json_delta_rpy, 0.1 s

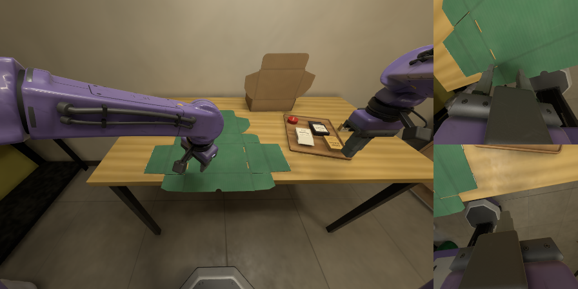R 416 -386 156, 0 0 -100, 0 -100 0, 0. L 444 58 85, 25 17 -95, -58 -76 -29, 50. Base. Head -1 43. Camera 133 -2 455, 73 -1 -68, -2 -100 0

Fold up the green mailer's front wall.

{"left": {"position": {"x": -6.5, "y": -3.8, "z": -0.3}, "rotation": {"roll": 2.3, "pitch": -1.6, "yaw": -6.2}}}
